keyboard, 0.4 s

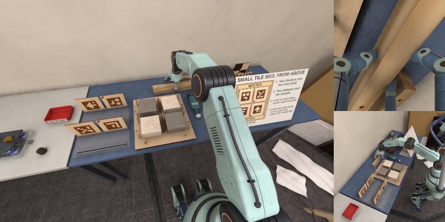R 49 584 685, -6 96 27, -20 -28 94, 52, tips 0 -28 149, 30 21 148, -30 21 147. Base. Head -12 53. Camera 627, 0 79 61, 100 0 0

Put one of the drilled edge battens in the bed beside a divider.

> x19 thumb 0 16 -12 index -7 -15 -6 middle 7 -15 -6
